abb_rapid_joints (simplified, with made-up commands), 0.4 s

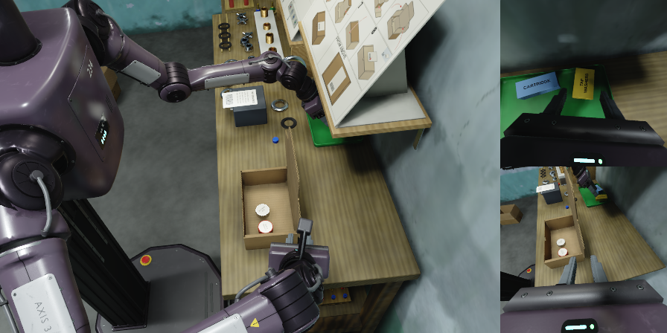R joints 36 61 -43 97 -60 19 36, 497 -177 178, 16 76 -63, 98 -20 0, 27. L joints 26 19 1 62 -38 -42 20, 690 304 53, 61 -16 -77, -25 -97 0, 64. Torso joints 798. Base. Camera 416 -567 916, -1 64 -77, 99 -8 -8
T_ROB_R: MoveAbsJ [36.0,61.3,-43.0,97.2,-59.8,18.6,36.0], v10, fine, tool0;
T_ROB_R: g_MoveTo 26.8;
T_ROB_L: MoveAbsJ [26.2,18.5,0.8,62.0,-38.1,-41.8,19.6], v10, fine, tool0;
T_ROB_L: g_MoveTo 63.6;
Set_torso [797.6];
Set_base [0.0,0.0,0.0];

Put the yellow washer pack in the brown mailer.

T_ROB_R: MoveAbsJ [36.0,61.3,-43.0,97.4,-59.8,18.6,36.1], v10, fine, tool0;
T_ROB_L: MoveAbsJ [37.2,16.0,-4.3,43.2,-32.2,-37.4,13.2], v200, fine, tool0;
Set_base [0.0,-0.1,0.0];
